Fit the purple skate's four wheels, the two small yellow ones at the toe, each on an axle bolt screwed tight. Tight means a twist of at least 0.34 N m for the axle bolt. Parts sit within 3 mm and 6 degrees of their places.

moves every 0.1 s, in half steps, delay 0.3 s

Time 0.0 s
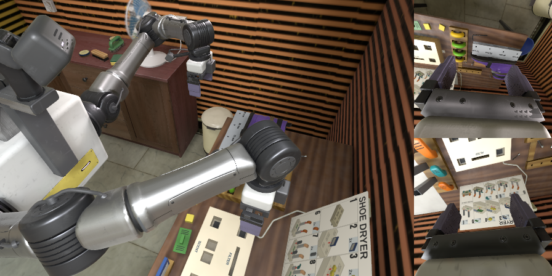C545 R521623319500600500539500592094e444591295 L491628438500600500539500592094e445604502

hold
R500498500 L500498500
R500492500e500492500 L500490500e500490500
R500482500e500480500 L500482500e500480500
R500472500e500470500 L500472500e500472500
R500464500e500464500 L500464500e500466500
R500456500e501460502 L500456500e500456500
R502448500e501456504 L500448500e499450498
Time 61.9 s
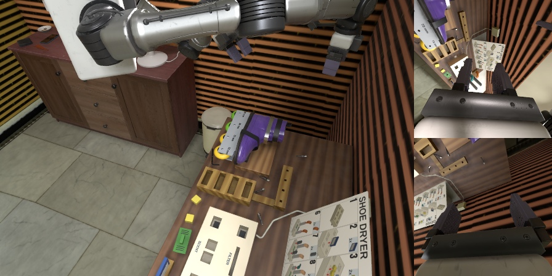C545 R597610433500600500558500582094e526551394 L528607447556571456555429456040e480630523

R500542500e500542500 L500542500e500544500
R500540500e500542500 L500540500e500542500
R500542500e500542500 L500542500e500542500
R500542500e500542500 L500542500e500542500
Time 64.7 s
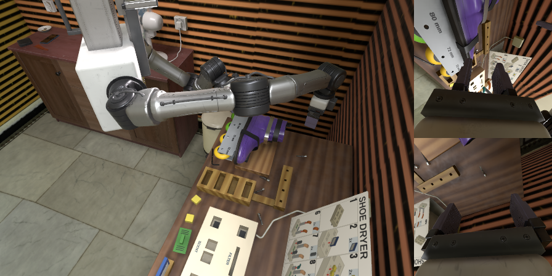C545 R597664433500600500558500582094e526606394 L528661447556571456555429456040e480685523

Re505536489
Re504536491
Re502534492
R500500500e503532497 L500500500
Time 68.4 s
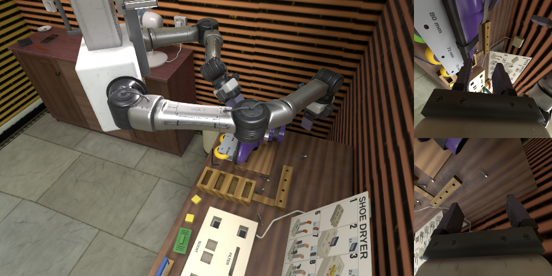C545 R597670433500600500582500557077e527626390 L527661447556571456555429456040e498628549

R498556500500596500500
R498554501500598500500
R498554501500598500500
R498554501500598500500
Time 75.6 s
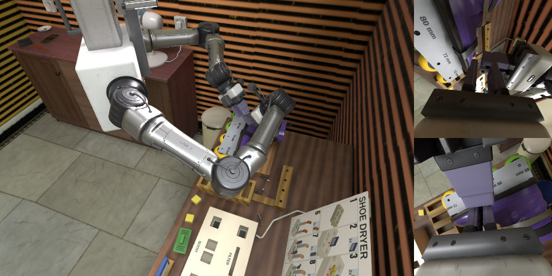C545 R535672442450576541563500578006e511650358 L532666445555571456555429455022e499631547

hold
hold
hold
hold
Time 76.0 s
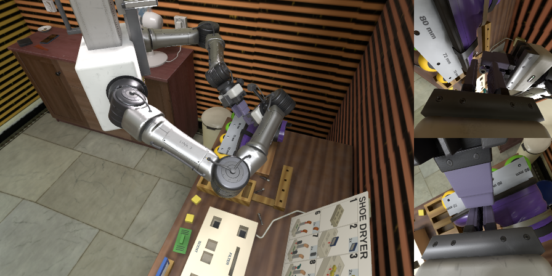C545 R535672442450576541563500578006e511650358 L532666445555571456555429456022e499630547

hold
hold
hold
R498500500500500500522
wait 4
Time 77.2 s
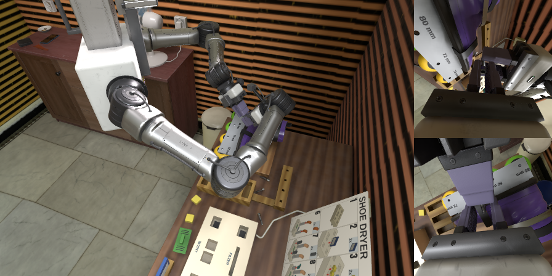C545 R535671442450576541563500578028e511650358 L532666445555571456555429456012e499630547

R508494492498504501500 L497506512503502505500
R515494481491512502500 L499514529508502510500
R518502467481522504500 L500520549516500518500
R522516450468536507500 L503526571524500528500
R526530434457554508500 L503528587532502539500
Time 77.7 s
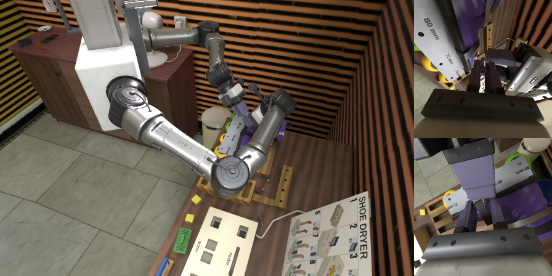C545 R536671441450577541565501576028e511649358 L532667446553573456556431454012e499630547

R527544424449568506500 L506534594537502544500
R524556419447576506500 L505536590539502544500
R522562417450580504500 L502540577535500543500
R522564417452584501500 L500538560530500538500
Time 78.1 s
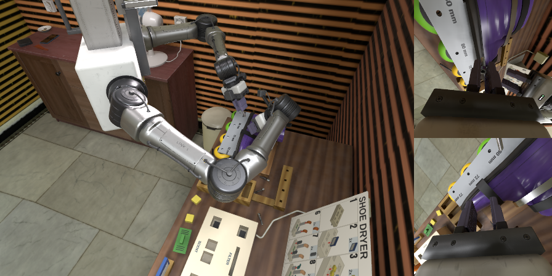C545 R541675429458584535584521550028e508646353 L532673462535589471569455443012e497625554

R522562419456586495500 L499534539524502528500
R522562419458588494500 L499524522518502519500
R520562425463588491500 L499514512510500511500
R520564433466590488500e475498475
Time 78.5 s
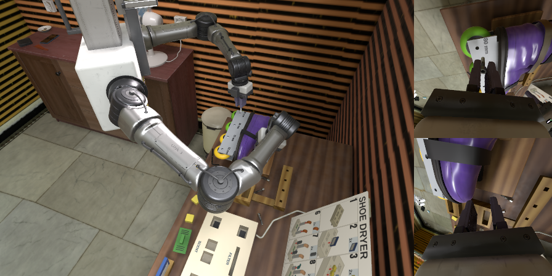C545 R546688412474594522594530485028e502644344 L533681477506600494576491436012e496624554

R518560445472584487500
R514552458479572487500
R509540471484554488500
R504526484492536492500
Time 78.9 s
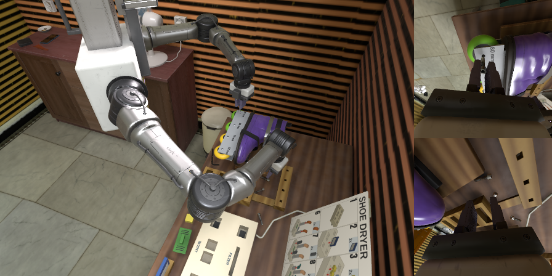C545 R550701397491599508566512426028e496644338 L533683479500600500576500435012e497625552

R501514494495520495500
hold
hold
hold
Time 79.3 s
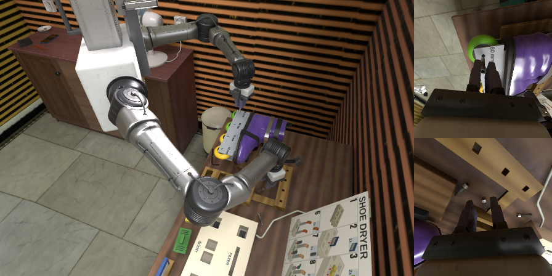C545 R552709392499600501536501407028e493646337 L533683479500600500576500435012e497625552

L500504500
L500508498
L500510498
L500510500
L500512500e503496497
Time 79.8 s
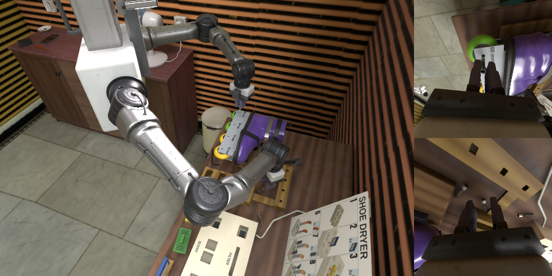C545 R552709392500600500535500406028e493646337 L533683479500600500576500435012e497625552

L500512500e501498496
L500510500
L500510500
L500512500
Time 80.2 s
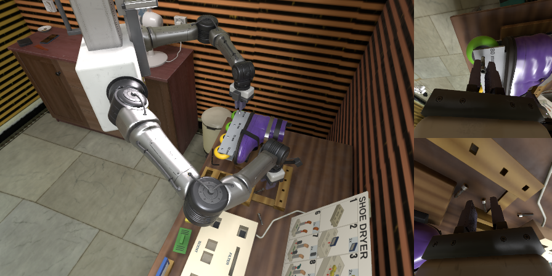C545 R552709392500600500535500406028e493646337 L533686479500600500576500435012e497626552

L500512500
L500512500
L500510500
L500510500
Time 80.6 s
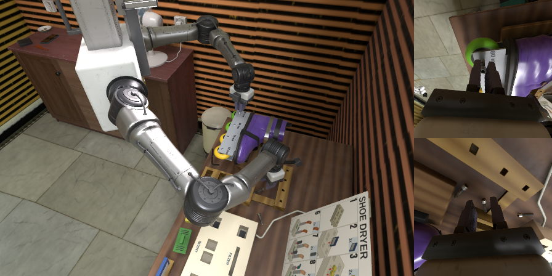C545 R552709392500600500535500406028e493646337 L533688479500600500576500435012e498627551

L500512500
L500512500
L500512500
L500510500
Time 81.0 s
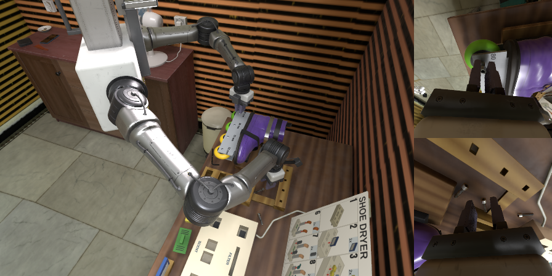C545 R552709392500600500535500406028e493646337 L533690479500600499576500435012e498628551

L500510500
L498506500
hold
L498508500
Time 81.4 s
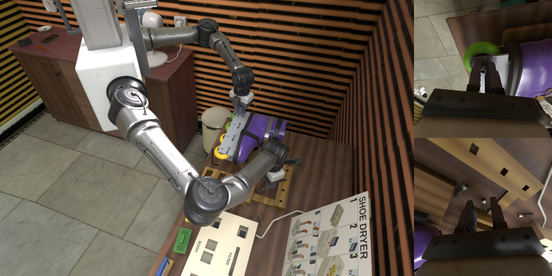C545 R552709392500600500535500406028e493646337 L533693479500600500576500435012e498630551

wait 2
R500504500500502500493 L500506500502528500500
R500508500 L500504500502558500500
R498516500500502500500 L500504500500582500500
R498524500500504500500 L498506500500596500500e500498500
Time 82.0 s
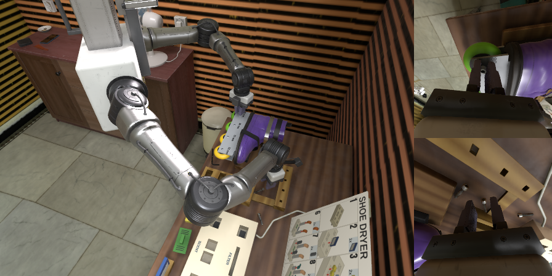C545 R552709392500600500535500406028e493646337 L533693479500600500575500434012e498630551

R498532500 L498506500500604500500
R498534500 L498506500500602500500
R498530500 L498506500500590500500e500498500
R498522500 L498506500500574500500
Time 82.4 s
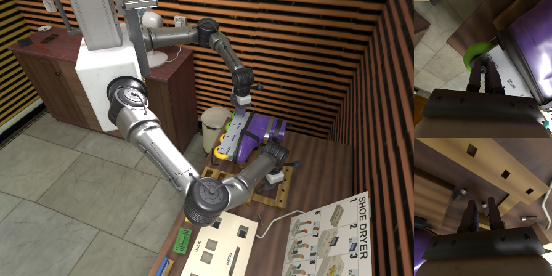C545 R552713392500600500532500405021e494647338 L533693479500600500524500403012e498630551

R500516500 L500506500500544500500
R498510500 L500506502500518500500
hold
hold
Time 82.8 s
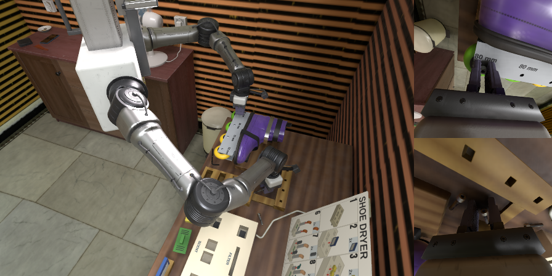C545 R552719392500600500532500405021e494650339 L533693479500600500466500406012e498629550

hold
L500500500
hold
hold
hold
R500500500500500500487 L500500500500500500510
L500500500500500500507
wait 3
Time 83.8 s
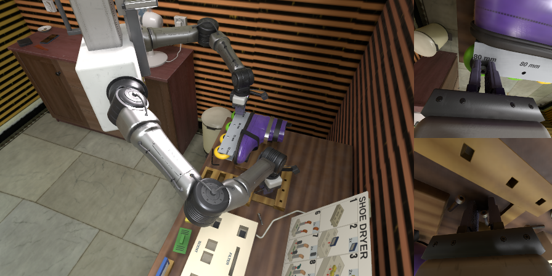C545 R552720392500600500532500405021e494650339 L533693479500600500462500407012e498629550

hold
R500498500 L501502504
R500492500500500500490 L503504511
R500482500 L500504518
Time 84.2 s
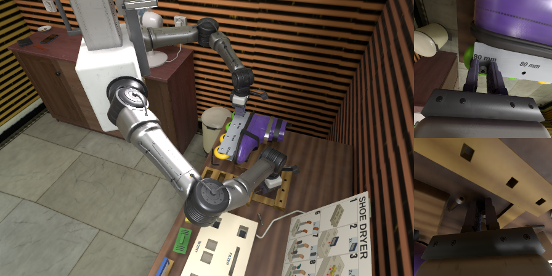C545 R552720392500600500532500405012e494650339 L533693479500600500462500407019e498629550

R500474500 L483502519
R501470502 L471502516
R501468506 L472502497
R504468501 L493502478
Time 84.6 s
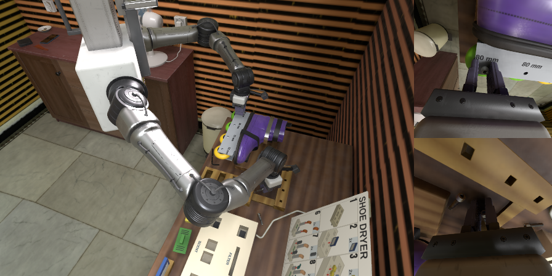C545 R551718391500600500532500405012e494649338 L533693480500600499462499408020e497629552

R514470493500498500500 L532500462
R530478487500494500500 L556498472
R549488483500490500500 L547498495
R563496478500488500500 L514498520
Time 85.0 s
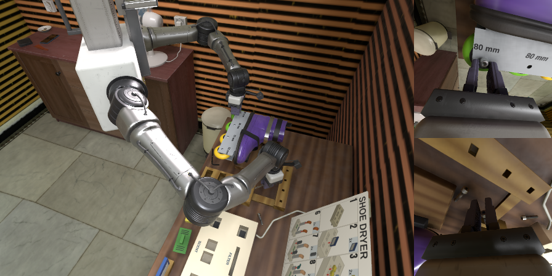C545 R552711392500600500532500405011e494647337 L529694480500600500462500407020e497629552

R568500482500486500500 L468500538e488492540
R567502486500486500500 L444500528e485490544
R567502486500486498500 L455500506e496492516
R568502484500486498500e534504537 L489500479
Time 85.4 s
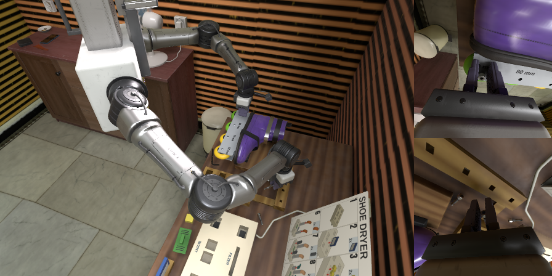C545 R561708388500600500538500408011e497647340 L537694478500600500462500407019e498630549

R569500478498486500500 L532500462
R565496477498486500500 L557498471
R552510482498490500500 L547500495
R532516487500494498500 L511500521
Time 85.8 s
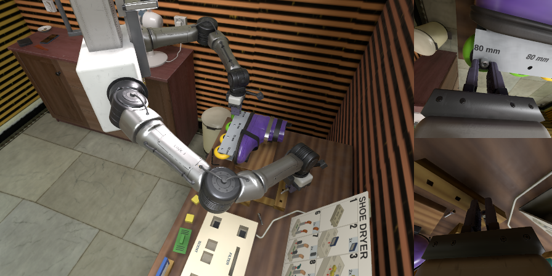C545 R575709385500600501548501412011e504649348 L529694480500600500462500407019e497629552

R511526497 L466502537
R501528502500498500500 L444502528
R499528504 L453500505
R499528504 L486500480
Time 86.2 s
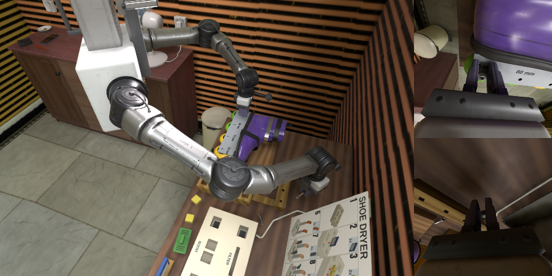C545 R586710381500600500554500416011e510649356 L537693478500600500462500407020e498629549

R500526498 L532500462
R501522496 L554500472
R501516496 L545500494
R501510494 L516500520
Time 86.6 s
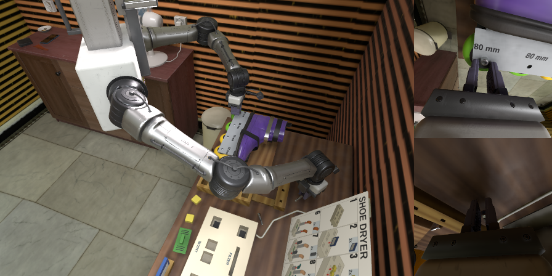C545 R586716382500600500555500416011e510651358 L529694480500600500462500407019e497629552

L471500536
L446500528e485492544
L453500505e497488512
R499502506 L484500480e506494483
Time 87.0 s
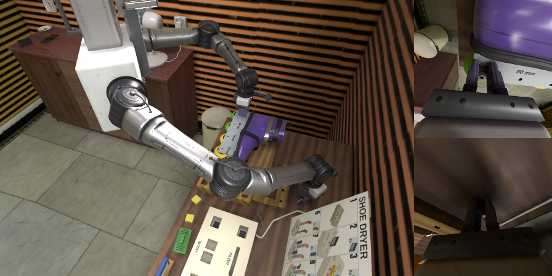C545 R587719381500600500555500416011e510653359 L537694478500600500462500407020e498630549

L529500464
L554498472
L547500495
L516500520
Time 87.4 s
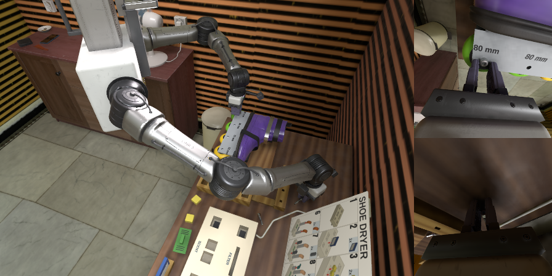C545 R586720382500600500555500416011e511653359 L529694479500600500462500407020e497629552

L469500536
L444500528
L453502505
L484502480
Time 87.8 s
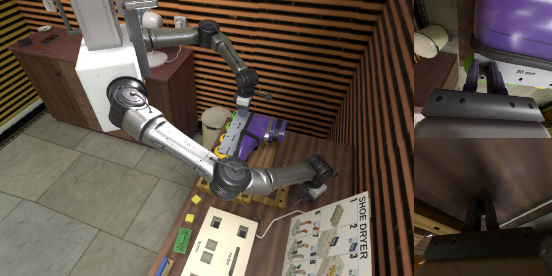C545 R587720381500600500555500416011e510653359 L537694478500600500462500407020e498630549

L529500464
L554498472e512500458
L548498495e507496479
L522498518
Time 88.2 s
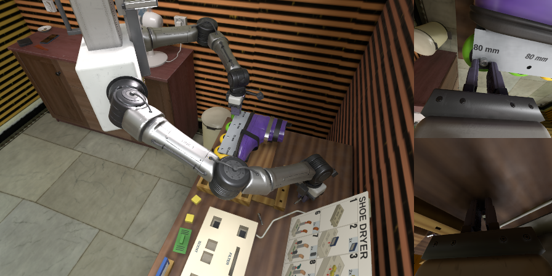C545 R586720382500600500555500416011e511653359 L529694479500600500462500407020e497630552

L489500528
L472498520
L477500509
L486500499
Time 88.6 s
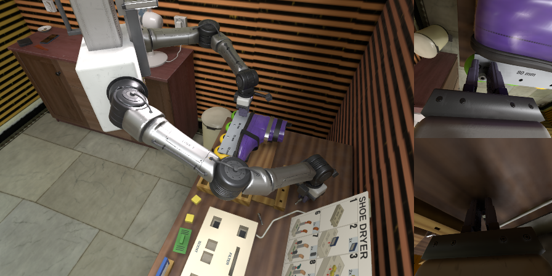C545 R587720381500600500555500416011e511653359 L537694478500600500462500407020e498630548

L493502494
hold
hold
hold
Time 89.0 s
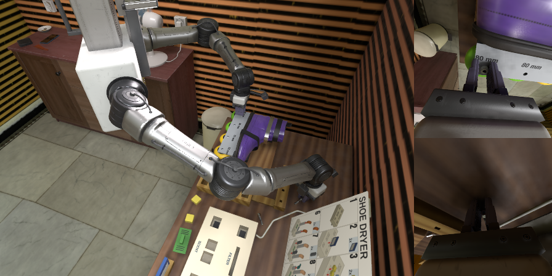C545 R587720382500600500555500416011e511653359 L533693479500600500462500407019e498629551

R500502500500500500516
hold
hold
R500500500
hold
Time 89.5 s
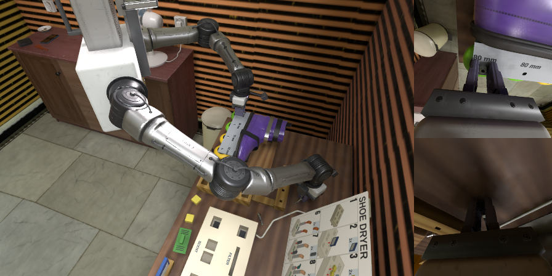C545 R587720382500600500555500416011e511653359 L533694479500600500462500407019e498629551

hold
R500498500
R500494500
R498482500
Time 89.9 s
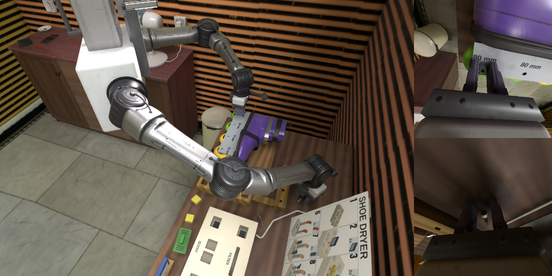C545 R587720382500600500555500416027e511653359 L533694479500600500462500407019e498629551

R493466496
R486452490
R475448484
R468454478 L500500500
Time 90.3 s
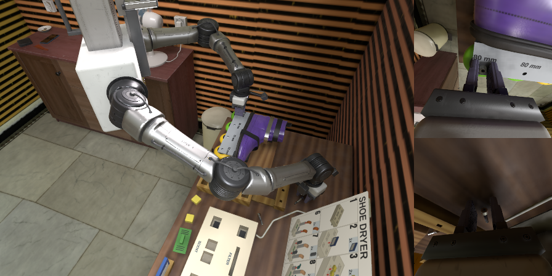C545 R586717382500600500555500416027e510652359 L533694479500600500462500407019e498629550

R468474478
R473494483
R483510492
R493514496
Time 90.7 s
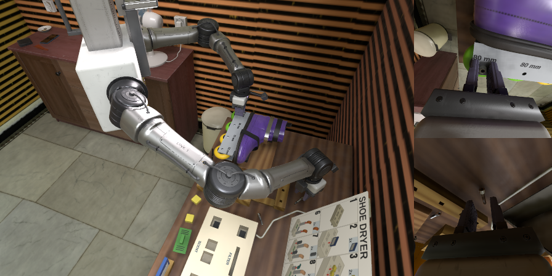C545 R581707378500600500555500416027e506648351 L533694479500600500462500407019e498629551

R499510498
hold
hold
R500504500500500500490
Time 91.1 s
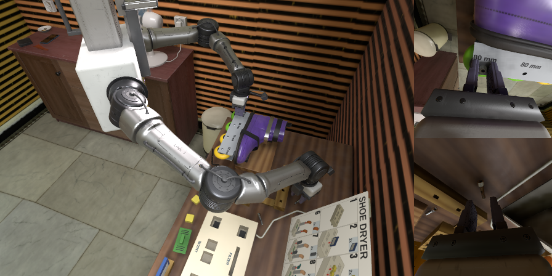C545 R578709376500600500555500416027e503647347 L533694479500600500462500407019e498629551

R500508500
R500516500500498500500
R500526500
R500532500
R500534502
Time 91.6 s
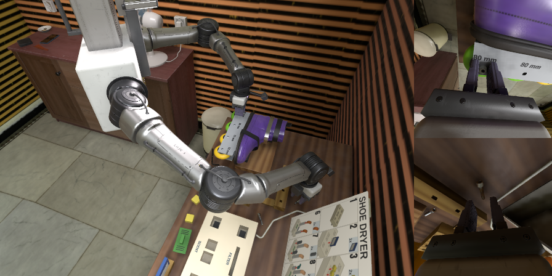C545 R578710376500600500555500416027e503648347 L533694479500600500462500407019e498629551

R501528502
R500524500
R500514498
R500508498
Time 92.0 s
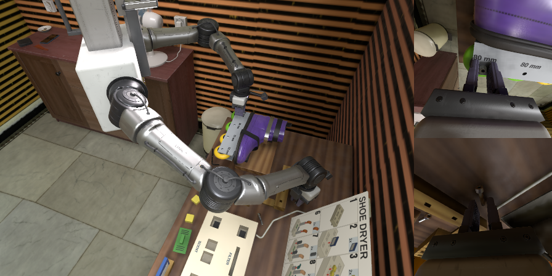C545 R578716376500600500555500417017e503650348 L533694479500600500462500407019e498629551

hold
hold
hold
R500500500500500500482 L500500500500500500511
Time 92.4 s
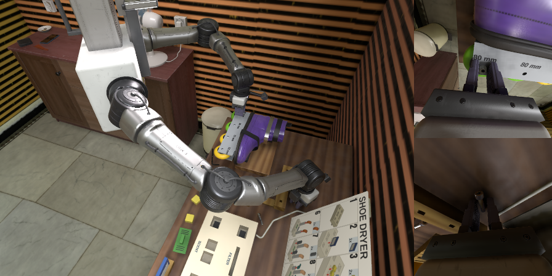C545 R578719376500600500555500417017e504652349 L533694479500600500462500407019e498629551

hold
hold
hold
hold
hold
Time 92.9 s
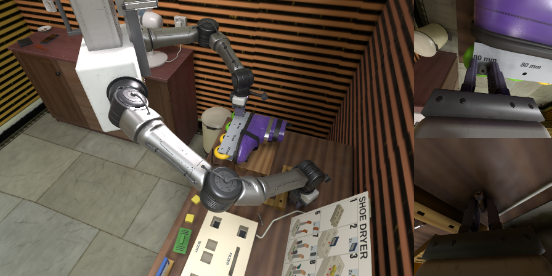C545 R578720376500600500555500417017e504652349 L533694479500600500462500407028e498629551

R500496502500498500500 L500494498500498500500
R500486502500494500500 L499488496499496498500
R496468507503484503500 L498476489493486494500
R491446518508470508500 L497464477488472489500
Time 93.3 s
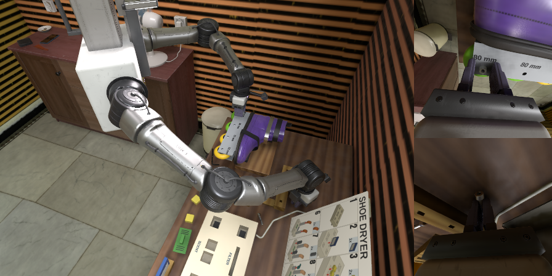C545 R578720376500600500555500417006e504652349 L533694479500600500462500407030e498629551

R482430539515450514500 L497450462480456483500
R473418559523432516500 L492442449471442476500
R464418580529420515500 L490438440461430476500
R456424594534416514500 L489440434452426478500
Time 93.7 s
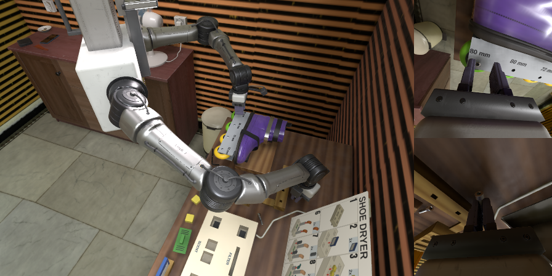C545 R577711379496600504568506427006e504649348 L532688475506600495476496403030e497628552

R454430604538416513500 L490440432445426482500
R454432606541418510500 L490440432440428485500
R454432606546420505500 L490444438441436490500
R452434606549422502500 L490452446446448495500
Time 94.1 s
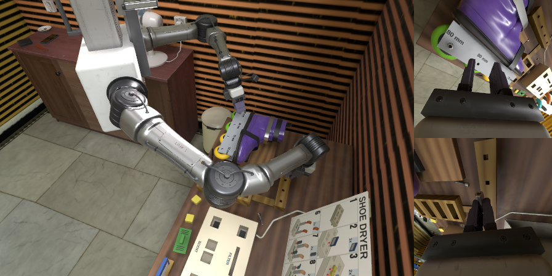C545 R569695396479596518595524479006e506645349 L530675462531592475522467408030e497626553

R450436603549428500500e520500529 L493464459457464498500
R447440600550436498500 L498476475472478497500
R438450592544446498500 L499488487486488499500
R431468580535458498500 L499496496494494501500
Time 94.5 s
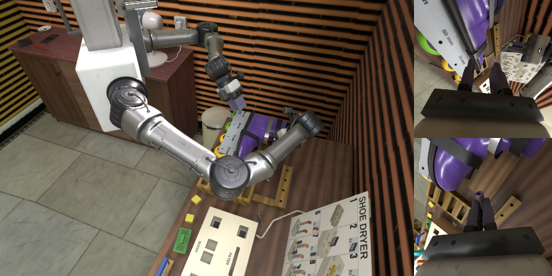C545 R559681418463587531588523541006e510645354 L528664450551575458551435444030e497633551

R429482565525472498500
R433492547517486498500
R445500532508494500500
R463504518
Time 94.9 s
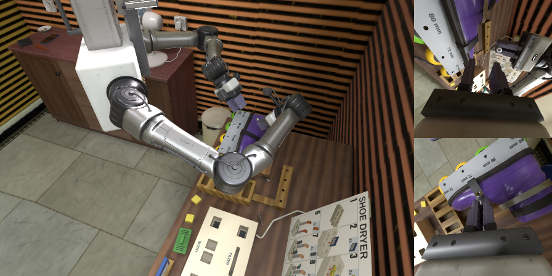C545 R546672436451578539567504574006e512647359 L528661448555571455555429456030e497636550

R479502509
hold
hold
hold
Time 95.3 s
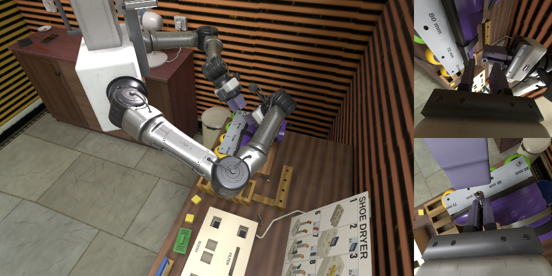C545 R535671442450576541563500577006e511650358 L528661448555571455555429456030e497636550

hold
L503506497500500500492
L508512492
L514518487
L518520486
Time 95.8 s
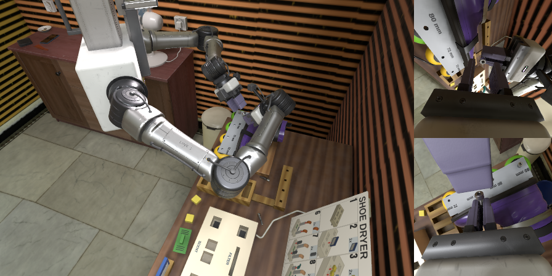C545 R535671442450576541563500577006e511650358 L528661448555571455555429456030e497636550

L515518489
L510514494
hold
L500502498
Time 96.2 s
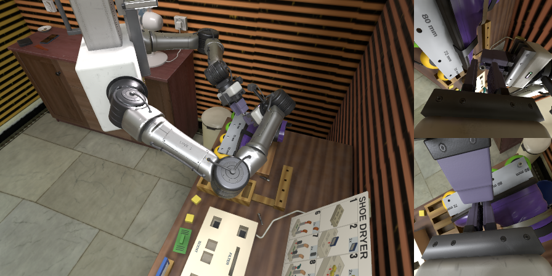C545 R535671442450576541563500577006e511650358 L531665445555571455555429456022e498638547

hold
hold
L500500500500500498485
hold
